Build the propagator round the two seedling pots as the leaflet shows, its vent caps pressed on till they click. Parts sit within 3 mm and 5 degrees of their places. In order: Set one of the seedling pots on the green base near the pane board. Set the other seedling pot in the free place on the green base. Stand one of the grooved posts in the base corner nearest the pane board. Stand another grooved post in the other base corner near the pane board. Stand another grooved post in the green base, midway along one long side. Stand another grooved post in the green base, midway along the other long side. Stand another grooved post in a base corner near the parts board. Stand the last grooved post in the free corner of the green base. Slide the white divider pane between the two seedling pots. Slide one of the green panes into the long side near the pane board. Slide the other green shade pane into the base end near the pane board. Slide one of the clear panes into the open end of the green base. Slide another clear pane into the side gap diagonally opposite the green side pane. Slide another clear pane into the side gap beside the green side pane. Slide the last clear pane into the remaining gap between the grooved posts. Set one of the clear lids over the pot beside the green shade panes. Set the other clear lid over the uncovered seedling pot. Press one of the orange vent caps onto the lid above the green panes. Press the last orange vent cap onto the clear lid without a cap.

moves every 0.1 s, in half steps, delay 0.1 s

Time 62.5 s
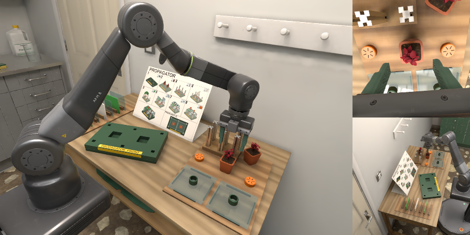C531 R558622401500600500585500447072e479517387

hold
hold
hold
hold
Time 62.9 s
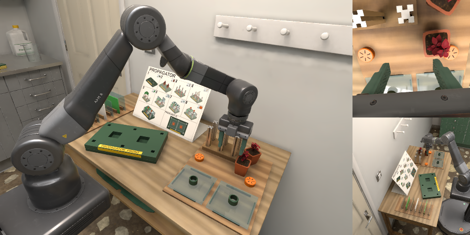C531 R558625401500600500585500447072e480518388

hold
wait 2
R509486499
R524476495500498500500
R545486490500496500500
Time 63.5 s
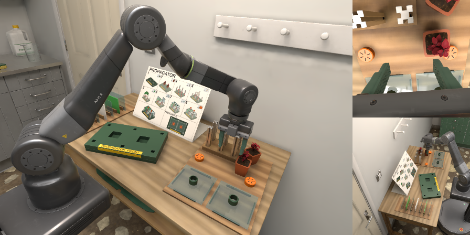C531 R559624401500600500585500447072e480518387

R558504488500494500500
R553512488
R536510491500498500500
R515504497
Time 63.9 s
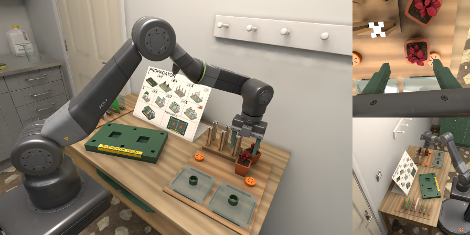C531 R570624399500600500586500450072e487525387

hold
hold
hold
R497518500
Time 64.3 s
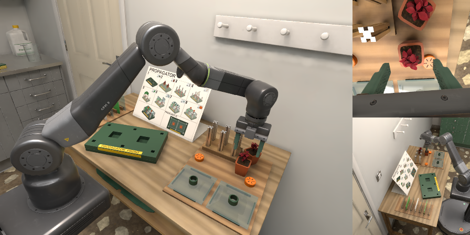C531 R572625398500600500587500450072e489527387

R497540500
R499556498
R497562500
R497554500
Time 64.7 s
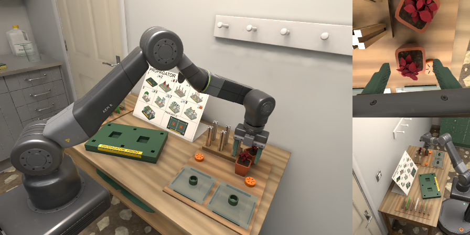C531 R573634398499600500587500450072e491530388

R497542500
R497520500
hold
R497498500
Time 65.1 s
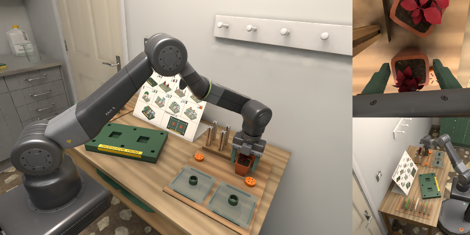C531 R572642398500600500587500450072e494534389

R497498500499500498496
hold
hold
hold
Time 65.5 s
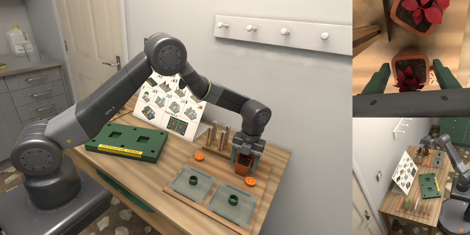C531 R572642398500600499587500450072e494534389

hold
R497498500500500500496
hold
R497498500500500500496
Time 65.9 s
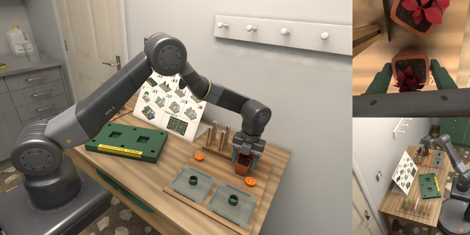C531 R572642398500600499587500450064e494534389

hold
R497498500502500499496
hold
R497498500500500500496
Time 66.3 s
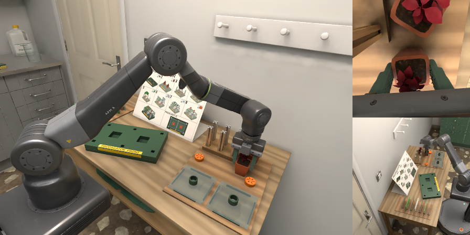C531 R572642398500600500587500450056e494534389

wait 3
R497498500500500500496
hold
hold
R497472500
R494446499
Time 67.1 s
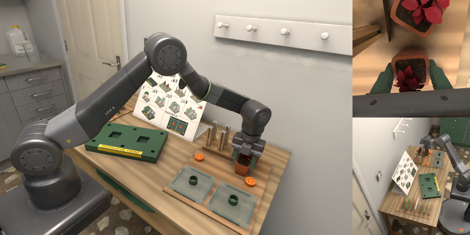C531 R572640398500600500587500450054e493533389

R485438503500498500500
R478448506
R482468506
hold
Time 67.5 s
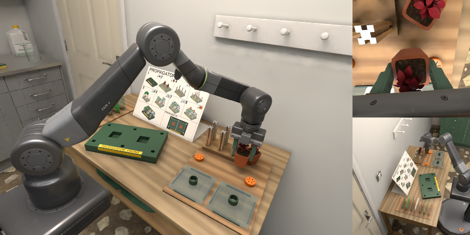C531 R569630399500600500587500451054e489528388

hold
hold
R475496506500498500500
R447496516500496500500
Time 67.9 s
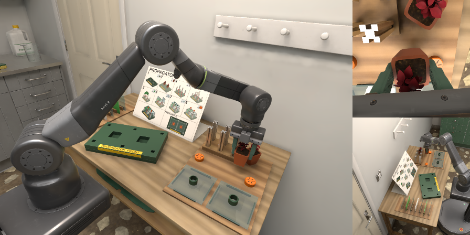C531 R569630399500600500587500451054e488527388

R416496527500494500500
R392498534500492500500
R378498539500492500500
R373498540500492500500
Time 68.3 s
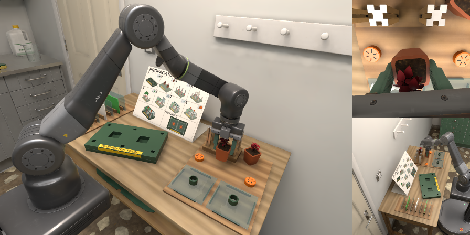C531 R549630406500600500590500455054e478517390

R373498540500492500500
R372498539500490500500
R373498540501490502500
R373498540501492502500
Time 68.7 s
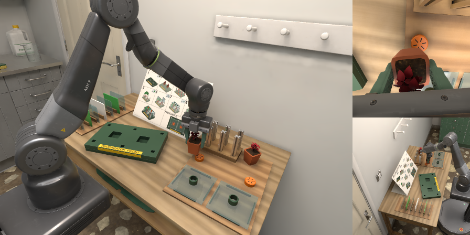C531 R522630415501600500592499462054e461506393

R375500539501492502500
R375500539500490500500
R373498540500490500500
R373498540501492502500
